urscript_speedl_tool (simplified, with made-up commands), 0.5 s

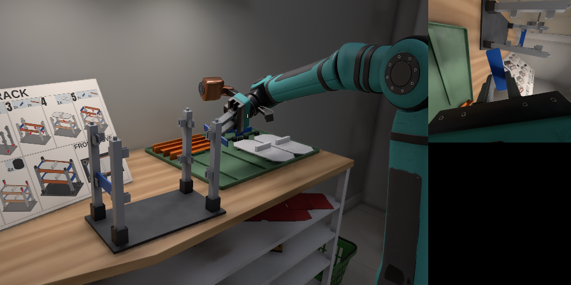R 16 308 990, -70 41 -59, -6 -86 -51, 25. Camera 446, 1 33 95, 100 -4 0

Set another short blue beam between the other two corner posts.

speedl(in_tool([0.130, 0.070, 0.129, -0.54, -0.25, 0.52]), a=5)
rq_move(255)
